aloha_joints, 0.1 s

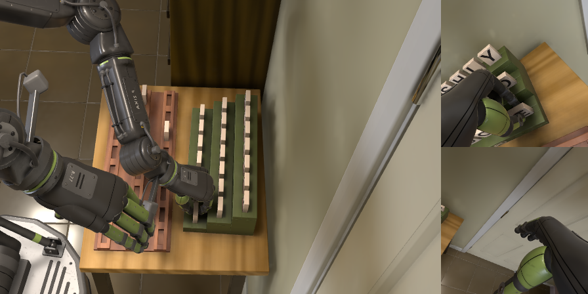R joints 106 46 -73 116 78 -98 67, 454 -158 489, 0 0 -100, 100 0 0, 96, tips 15 -12 123, 21 106 124, 4 106 125, -13 107 122, -28 104 102. L joints 62 24 -99 80 22 -61 92, 554 100 52, 5 0 -100, -99 -14 -4, 2, tips 15 -34 124, 16 -57 126, 6 -45 63, -10 -43 56, -22 -42 51. Torso joints 451. Base. Camera 614 -509 1235, -2 55 -83, 99 13 6
[1.083, 0.415, -1.729, 1.400, 0.392, -1.058, 1.608, 0.03, 0.015, -0.034, 0.124, 0.016, -0.057, 0.126, 0.006, -0.045, 0.063, -0.010, -0.043, 0.056, -0.022, -0.042, 0.051, 1.845, 0.800, -1.268, 2.030, 1.353, -1.710, 1.177, 1.00, 0.015, -0.012, 0.123, 0.021, 0.106, 0.124, 0.004, 0.106, 0.125, -0.013, 0.107, 0.122, -0.028, 0.104, 0.102, 0.451, 0.000, 0.000, 0.000]

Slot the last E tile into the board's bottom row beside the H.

[1.082, 0.415, -1.730, 1.398, 0.391, -1.057, 1.609, 0.08, 0.015, -0.030, 0.124, 0.016, -0.060, 0.126, 0.006, -0.044, 0.063, -0.010, -0.044, 0.055, -0.022, -0.042, 0.051, 1.845, 0.800, -1.268, 2.030, 1.353, -1.710, 1.177, 1.00, 0.015, -0.012, 0.123, 0.021, 0.106, 0.124, 0.004, 0.106, 0.125, -0.013, 0.107, 0.122, -0.028, 0.104, 0.102, 0.451, 0.000, 0.000, 0.000]
